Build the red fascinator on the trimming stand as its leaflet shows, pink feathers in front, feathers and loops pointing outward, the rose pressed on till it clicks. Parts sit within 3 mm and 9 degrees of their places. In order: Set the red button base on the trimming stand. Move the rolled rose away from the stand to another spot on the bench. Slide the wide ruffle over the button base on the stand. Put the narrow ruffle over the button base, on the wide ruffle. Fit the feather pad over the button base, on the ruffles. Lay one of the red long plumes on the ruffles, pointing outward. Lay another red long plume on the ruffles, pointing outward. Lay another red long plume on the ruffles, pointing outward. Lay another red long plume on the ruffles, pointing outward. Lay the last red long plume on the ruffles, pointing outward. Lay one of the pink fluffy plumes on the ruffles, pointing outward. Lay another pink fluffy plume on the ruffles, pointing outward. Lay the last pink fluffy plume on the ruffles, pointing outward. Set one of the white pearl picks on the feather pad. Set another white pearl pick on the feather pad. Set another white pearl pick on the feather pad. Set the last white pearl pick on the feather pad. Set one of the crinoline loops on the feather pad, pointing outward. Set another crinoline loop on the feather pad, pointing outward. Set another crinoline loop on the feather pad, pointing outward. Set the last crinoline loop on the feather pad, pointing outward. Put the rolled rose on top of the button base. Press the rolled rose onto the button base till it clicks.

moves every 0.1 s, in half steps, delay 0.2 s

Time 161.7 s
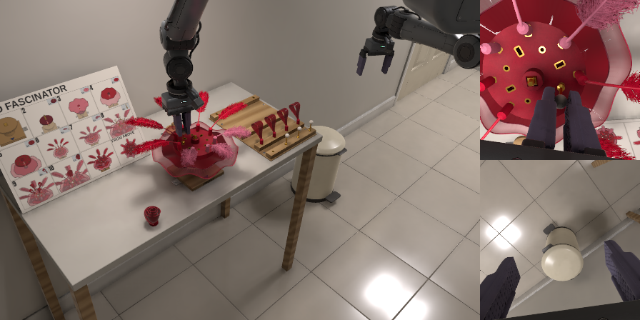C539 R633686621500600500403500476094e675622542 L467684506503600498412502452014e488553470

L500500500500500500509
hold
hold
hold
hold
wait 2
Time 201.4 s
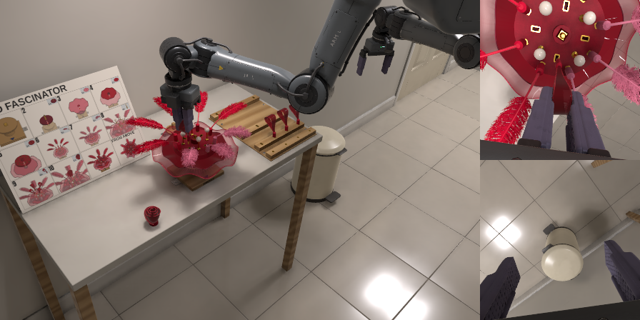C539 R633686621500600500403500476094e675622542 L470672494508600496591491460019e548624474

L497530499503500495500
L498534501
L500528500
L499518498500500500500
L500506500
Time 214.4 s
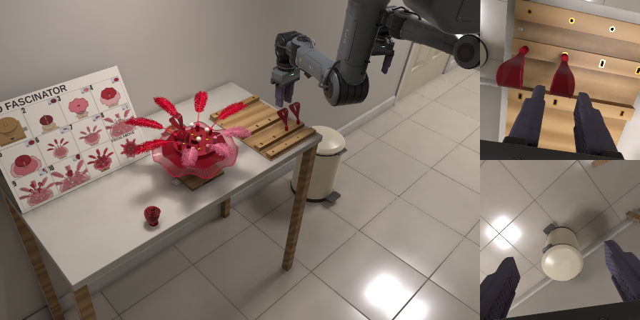C539 R633686622500600500403500476094e675622542 L546695572504600495428500430034e572628489

hold
L497516499497502497500
L496534499496502495497
L498540501
L501540497
L501524497
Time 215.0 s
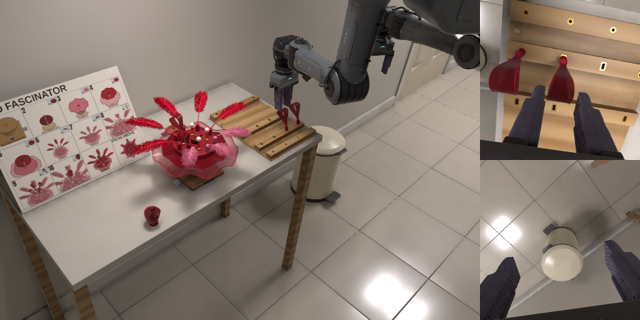C539 R633686621500600500403500476094e675622542 L546699572507600494428501431034e573628492

L500506500500500500497
L500500500
L500500500500500500497
hold
hold
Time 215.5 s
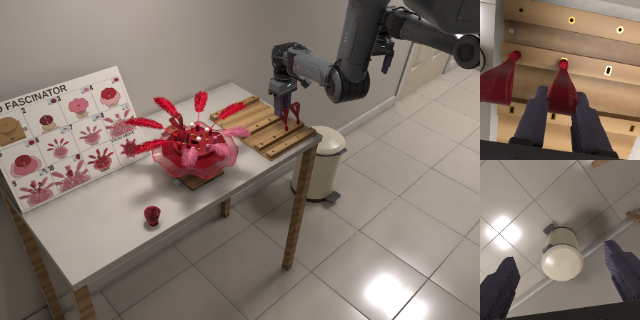C539 R633686621500600500403500476094e675622542 L546705572507600494428501431028e573628493

L500500500500500500497
hold
L500498500
L500484500500500500497
L499470498500502500500
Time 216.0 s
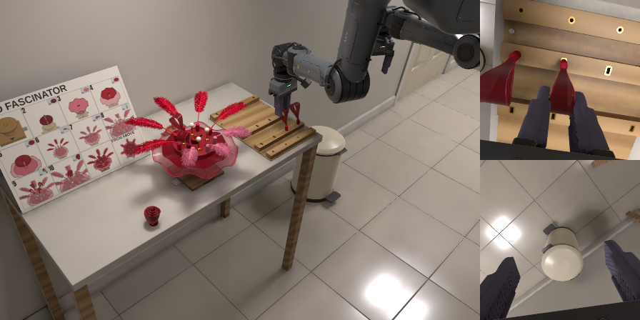C539 R633686621500600500403500476094e675622542 L546705572507600494428501431023e573628493

L496458493500508500500
L489452485502516499497
L472448467504536499500
L458448449503558497500
L444448434505574496500
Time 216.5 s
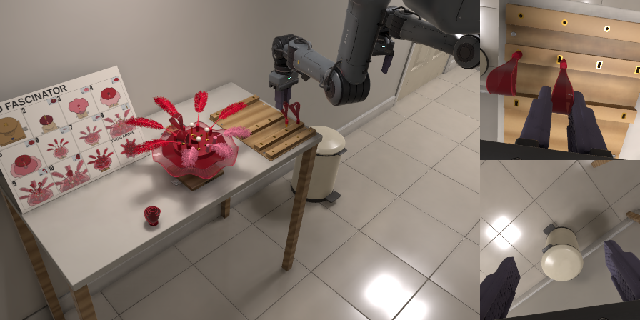C539 R633686622500600500403500476094e675622542 L544694569507600495421502439021e573628487

L441448429508582497497
L439452425506584498500
L439454423506586498500
L437456426506588498500e534496506
L437456426504588499500
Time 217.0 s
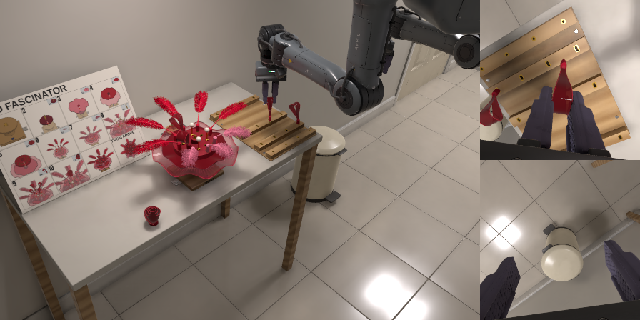C539 R633686621500600500403500476094e675622542 L531681553505600496400505499019e580627481

L438456428504586501500e515498514
L441458429504584501500e501500504
L441458429504582499500e491502505
L441456431503582501500e485502513
L439460430503586501500e484502527
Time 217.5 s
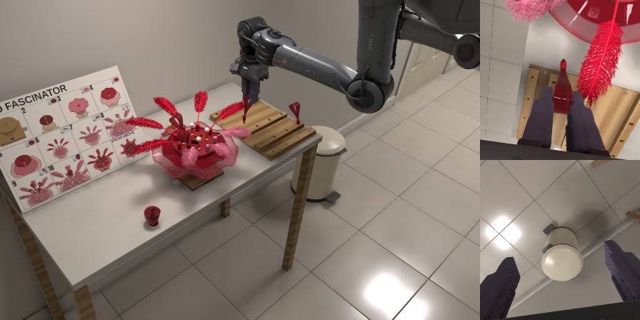C539 R633686621500600500403500476094e675622542 L514669532504600498432504573019e586627484

L438464428503588501500e477502539
L438478428503586501500e473500545
L441498431503580501500e468500542
L454528446501564502500e473500534
L469550464501544502500e477498531
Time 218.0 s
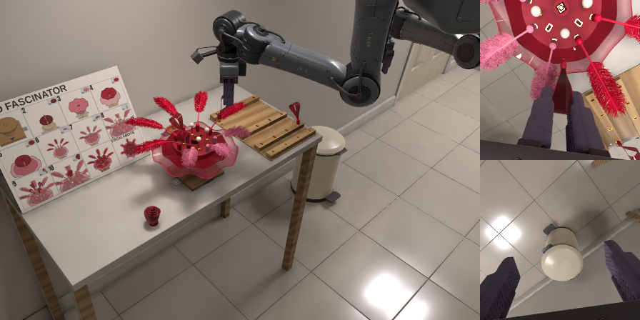C539 R633686621500600500403500476094e675622542 L496659510502600499512501599019e579627495

L484554482500526500500e486498515
L492544494e492500496
L499528496e499502492
L502510499501500502500
hold
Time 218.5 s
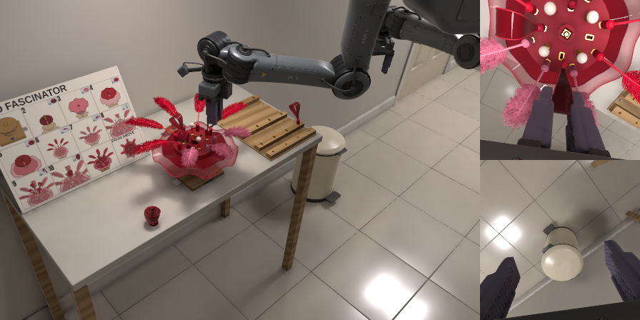C539 R633686621500600500403500476094e675622542 L490670503501600499541500591019e575627499

hold
L499516498503500501500
L499532498503500503500e503500497
L501534497e499500496
L500528500e495500491
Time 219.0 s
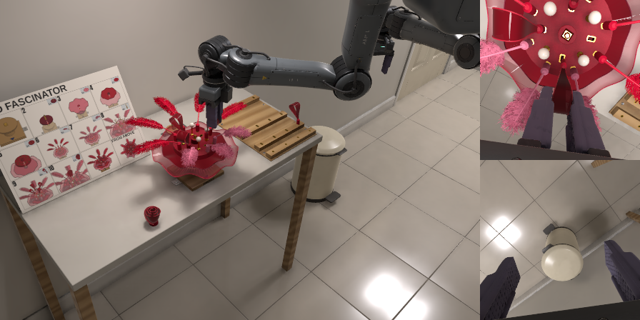C539 R633686622500600500403500476094e675622542 L490673502500600500541500591019e576627498

L500518500
hold
hold
hold
hold
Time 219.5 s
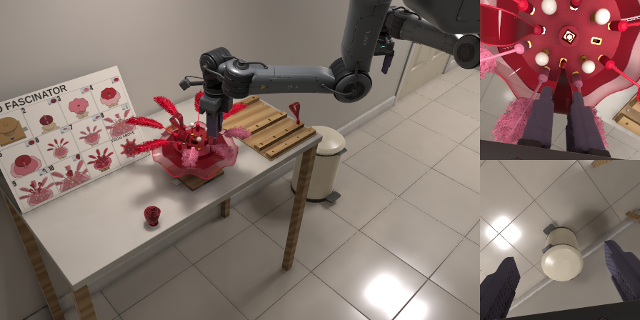C539 R633686621500600500403500476094e675622542 L490679502499600501541500591019e576627496

hold
L500500500502500499518
hold
hold
hold
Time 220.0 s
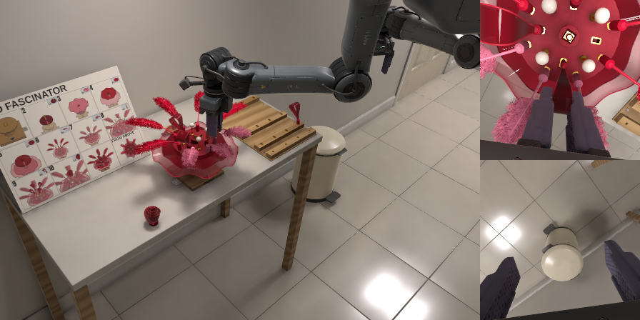C539 R633686621500600500403500476094e675622542 L490679502499600501541499591019e575627497

hold
hold
hold
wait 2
L500482500
L500466500
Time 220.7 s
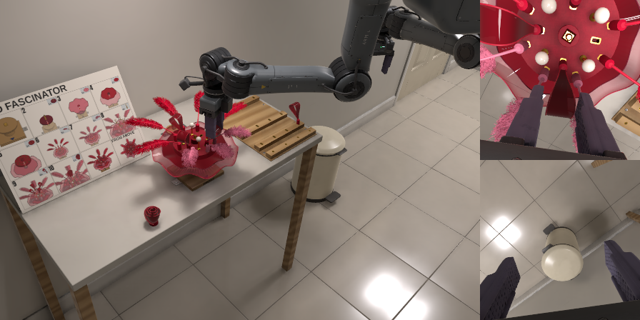C539 R633686621500600500403500476094e675622542 L490679502499600502541499591037e575627497

L501462504500498500500
L504468505500494500500
L516478516498482501500
L525490530497472499500
L520498521499480498500e523502480
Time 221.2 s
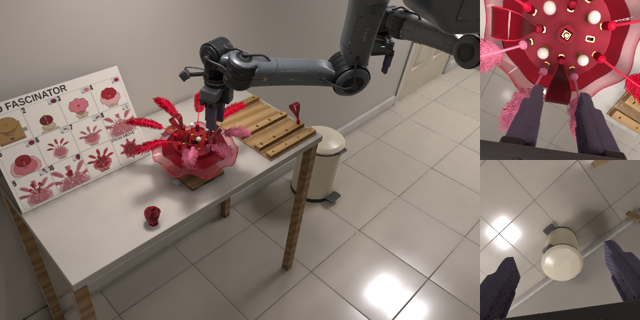C539 R633686621500600500403500476094e675622542 L490671503499600502539499592037e576626503

Le515504470
L500500500e510504465
Le507504464
Le507504464
Le503504465
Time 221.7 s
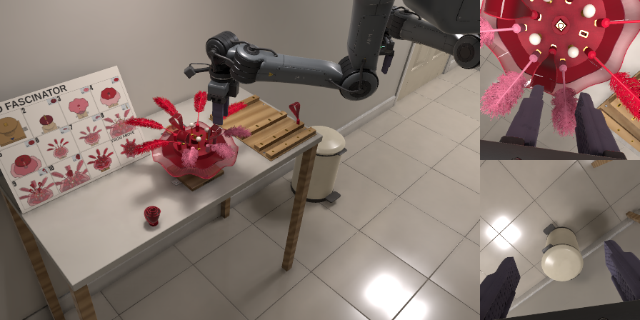C539 R633686621500600500403500476094e675622542 L494670507499600501526499597037e581626497

L501500504500496500497e504502467
L525502530500470500497e513498464
L552506561499440498500e523496454
L571510580499422498500e516496442
L573512587499414498500e502498442
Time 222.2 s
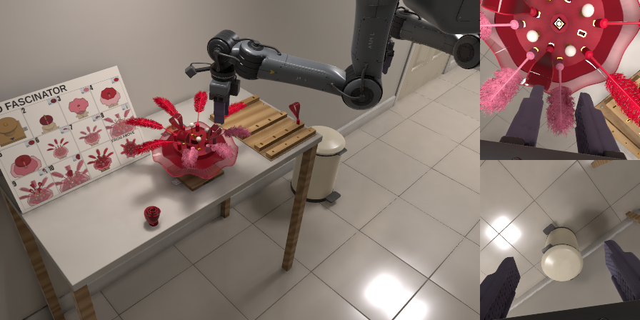C539 R633686621500600500403500476094e675622542 L496670510499600501517499599037e583627487

L576512590499412498500
L577512592499410498500
L577514592497410497500
L576516590497410497500
L575518591497410499500
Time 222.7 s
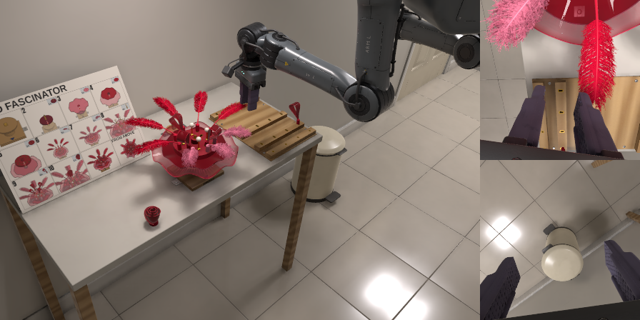C539 R633686621500600500403500476094e675622542 L516673533501600499441501580034e582626473

L574522589498412501500
L564530580498424501500
L551536563497438499500
L533536542499460498500
L516534522500480500500
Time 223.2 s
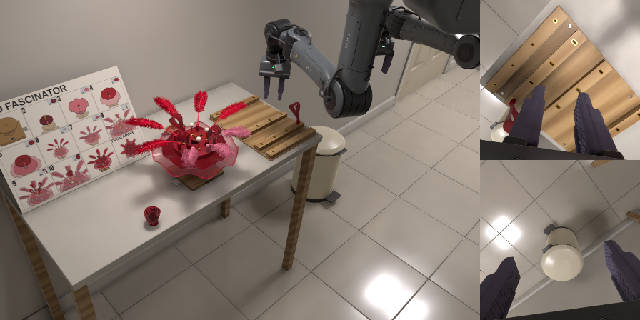C539 R633686621500600500403500476094e675622542 L536680557503600497401503512034e570628476

L506522506
hold
L498500501
L498500501500500500500
hold
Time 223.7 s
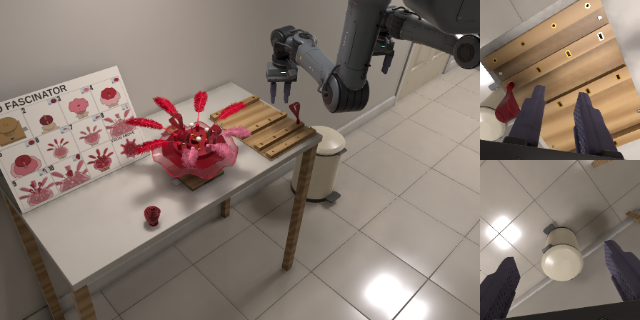C539 R633686621500600500403500476094e675622542 L541687563503600497400503492034e571628481

R500508500e500508500 L500508500e502508499
R500524500e500524500 L500524500e502524499
R500538500e500538500 L500536500e500538500
R500538500e500540500 L500538500e500540500
R500528500e500530500 L500528500e500530500
Re500514500 Le500514500
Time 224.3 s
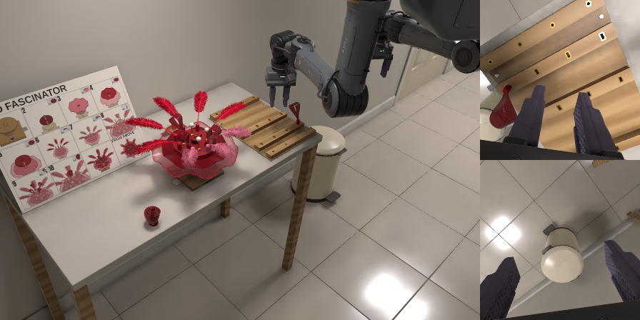C539 R633692621500600500403500476094e675629542 L541693563503600497400503492034e571635481

L500502500
hold
hold
hold
L510498511500488500500
L521496525498474501500
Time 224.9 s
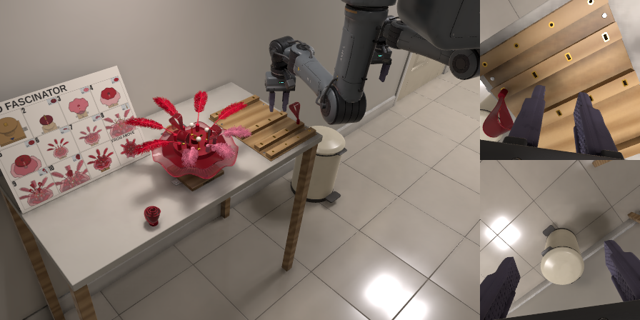C539 R633694621500600500403500476094e675631542 L541695563503600497400503492034e571637481

L536492545498456501500
L547490560496442501500
L556492568496434499500
L556498566496436501500
L541510547496454501500
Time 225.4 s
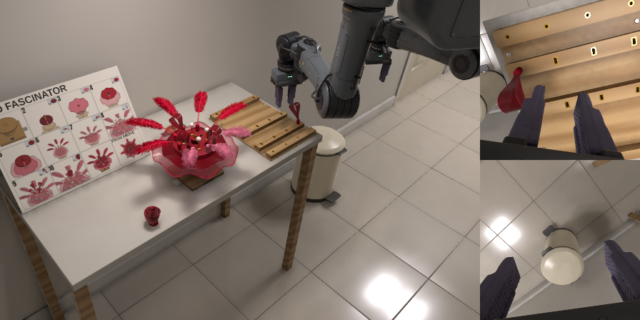C539 R633694621500600500403500476094e675631542 L548694572504600496408502461034e568636488

L521516527498472501500
L509512509
L503504503
L500500500500500500500
hold
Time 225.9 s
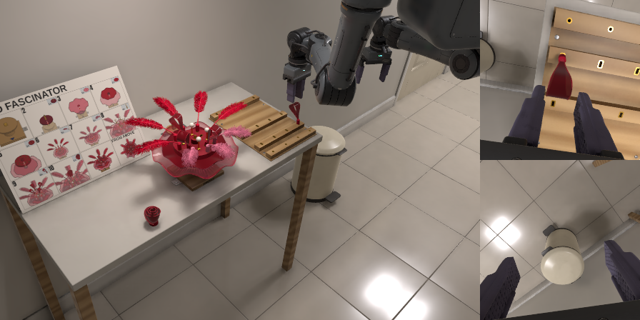C539 R633694621500600500403500476094e675631542 L557696583505600495428500430034e569635500

L500502500
L498518501499502496500
L498534501496502495497
L502540499
L504536499499500498500
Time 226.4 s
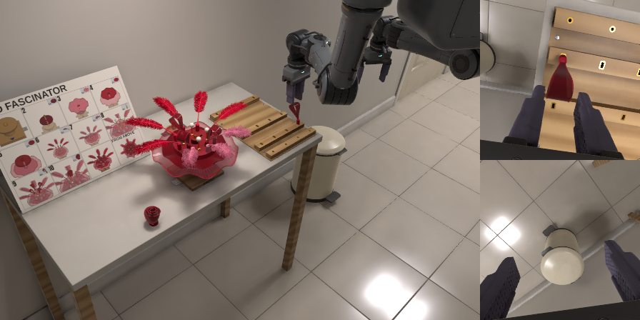C539 R633694621500600500403500476094e675631542 L557699583506600494428501431034e570635501

L503522497
hold
L500500500501500502497
L500500500
L500500500500500500497
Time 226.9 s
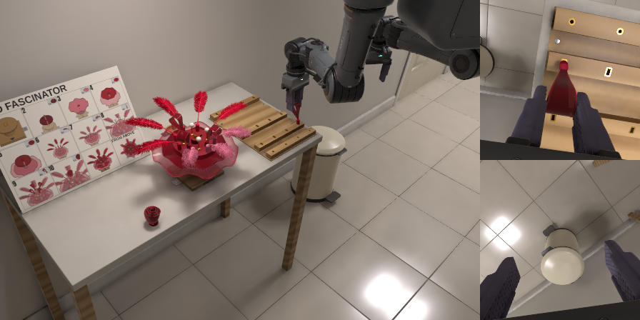C539 R633694621500600500403500476094e675631542 L558705583507600493428501431028e575635503

hold
hold
L500500500500500500497
L500498500
L500484500
L498466501504500501497
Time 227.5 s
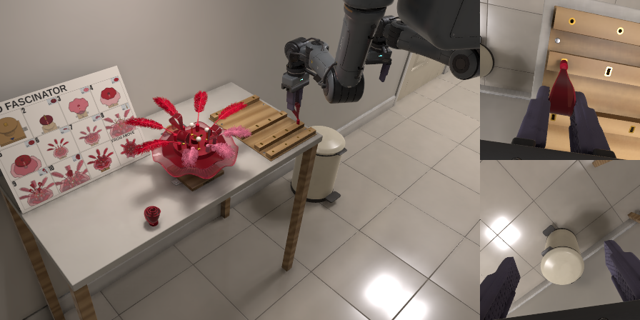C539 R633694621500600500403500476094e675631542 L558705583507600494428501431024e575635503

L492446503520502502500
L487428500534506506500
L470414485538514513497
L448406469537520517500
L428410454527526518500
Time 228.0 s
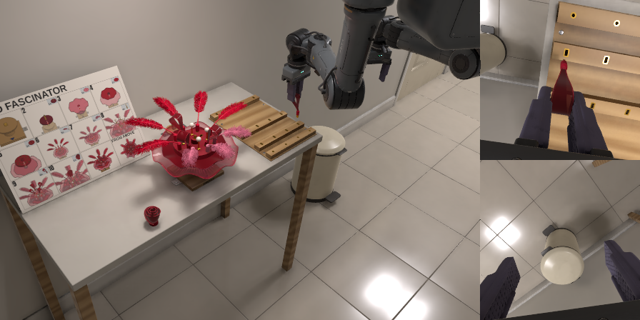C539 R633694622500600500403500476094e675631542 L556693583505600507427509433022e574636495

L420422444516532522500
L412436439506536525497
L408444432498536526500e477494455
L406450428491534524500e471494463
L405452428489534525500e480496471
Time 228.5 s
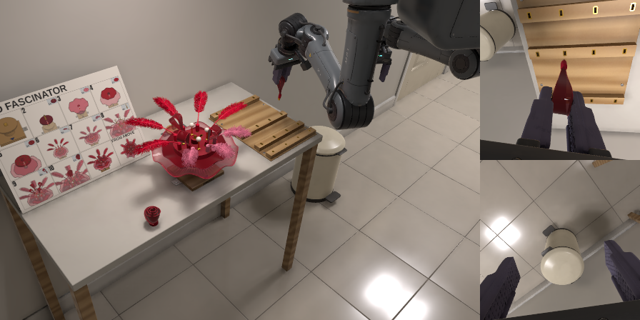C539 R633694621500600500403500476094e675631542 L538671570492595529410505457019e574636474

L405454428487536525500e487496479
L406454428487536523500e492498488
L406454428484536522500e493500498
L406458426484534520500e494502508
L403468425480536517500
